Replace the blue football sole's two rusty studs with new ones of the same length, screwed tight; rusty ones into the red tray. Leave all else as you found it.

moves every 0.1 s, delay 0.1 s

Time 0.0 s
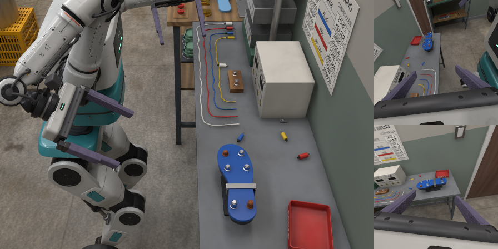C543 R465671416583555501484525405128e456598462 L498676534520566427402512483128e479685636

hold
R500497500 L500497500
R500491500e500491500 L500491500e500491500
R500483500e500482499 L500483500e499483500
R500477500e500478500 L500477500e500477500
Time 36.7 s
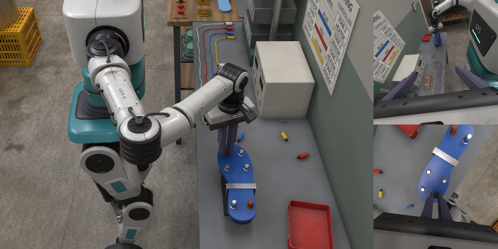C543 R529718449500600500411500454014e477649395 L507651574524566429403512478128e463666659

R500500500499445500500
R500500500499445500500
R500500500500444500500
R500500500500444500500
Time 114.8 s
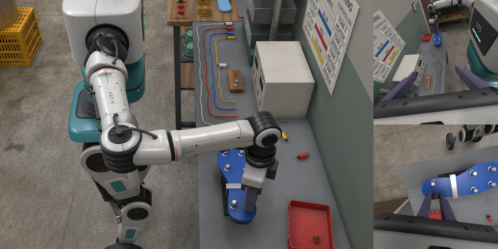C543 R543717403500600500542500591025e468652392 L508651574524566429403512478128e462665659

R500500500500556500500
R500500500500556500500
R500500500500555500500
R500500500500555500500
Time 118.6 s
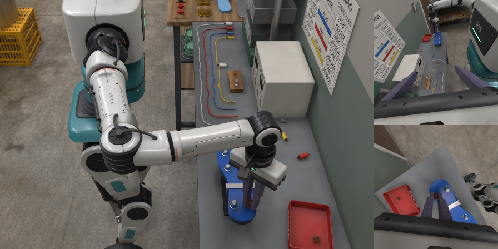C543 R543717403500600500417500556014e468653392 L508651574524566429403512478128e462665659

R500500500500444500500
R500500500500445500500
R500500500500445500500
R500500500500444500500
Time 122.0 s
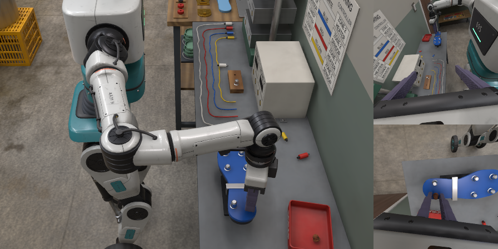C543 R542717403500600500529500596025e468653392 L508651574524566429403512478128e462665659

R500500500500550500500
R500500500500550500500
R500500499500550499500
R500500500500551499500
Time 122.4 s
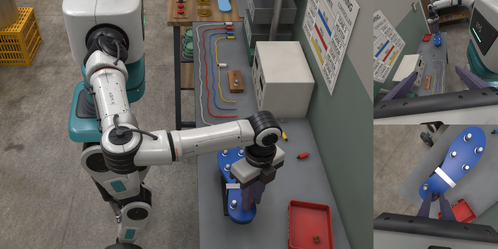C543 R543717403500600500587500549025e468653392 L508651574524566429403512478128e462665659

R500500500500551500500
R500500500500550500500
R500500500500550500500
R500500500500550500500
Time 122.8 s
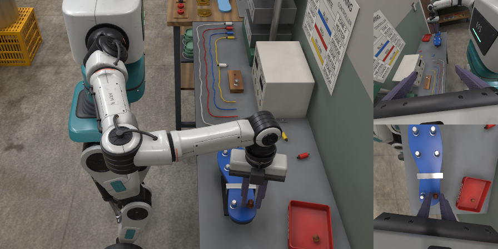C543 R543717403500600499597500475025e468653392 L508651574524566429403512478128e462665659

R500500500500550499500
R500500500500550499500
R500500500501550500500
R500500500501550500500
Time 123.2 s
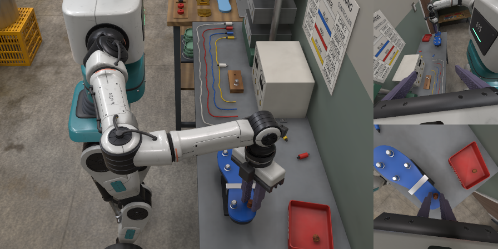C543 R543717403500600499554499416025e468653392 L508651574524566429403512478128e462665659

R500500500500550500500
R500500500500550500500
R500500500500550500500
R500500500500547500500e501496499
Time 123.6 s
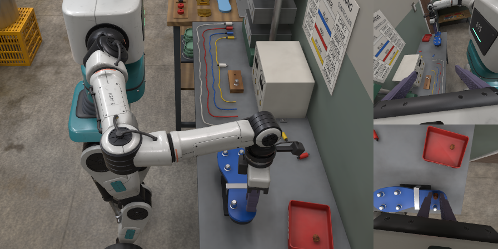C543 R543717403500600500481500402025e468654392 L507651574524566429403512478128e462665659

R500500500500530500500
hold
hold
R500500500500500500475
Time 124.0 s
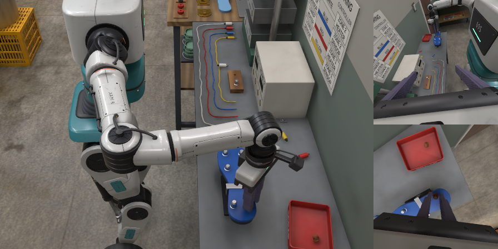C543 R543717403500600500440500420025e468653392 L507651574524566429403512478128e462665659

hold
hold
hold
hold
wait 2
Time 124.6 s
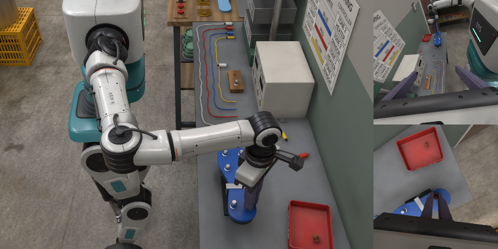C543 R543717403500600500440500420014e468653392 L508651574524566429403512478128e462665659

hold
R500500500500477500500
R500500500500454500500
R500500500500446500500
R500500500500446500500
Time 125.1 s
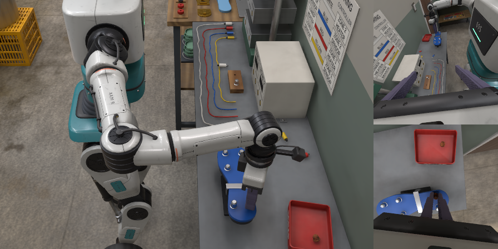C543 R543717403500600500479500402014e468653392 L508651574524566429403512478128e462665659

R500500500500446500500
R500500500500446500500
R500500500500445500500
R500500499500445500500
